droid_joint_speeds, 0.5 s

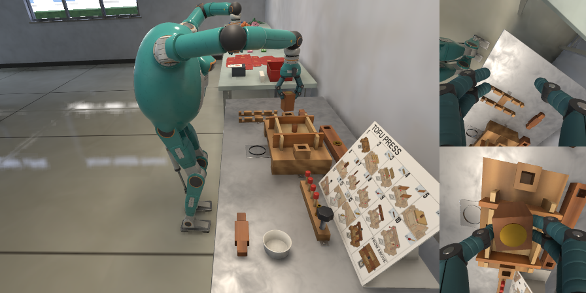R joints 99 60 -90 82 105 -79 28, 534 -238 981, 0 2 -100, 98 22 1, 40, tips 0 -28 145, 12 29 146, -12 29 147. L joints 77 102 -52 130 -68 92 80, 310 332 1068, 0 0 -100, 86 51 0, 60, tips 0 39 146, 12 -38 147, -12 -38 147. Torso joints 483. Base. Camera 290 -1419 1418, -6 86 -51, 100 4 -5

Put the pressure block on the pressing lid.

[-0.09, 0.11, -0.07, -0.30, 0.05, 0.04, -0.04, 0.80, 0.000, 0.000, 0.000, 0.000, 0.000, 0.000, 0.000, 0.000, 0.000, 0.00, 0.00, 0.00, 0.00, 0.00, 0.00, 0.00, 0.52, 0.000, 0.000, 0.000, 0.000, 0.000, 0.000, 0.000, 0.000, 0.000, 0.000, 0.000, 0.000, 0.000]
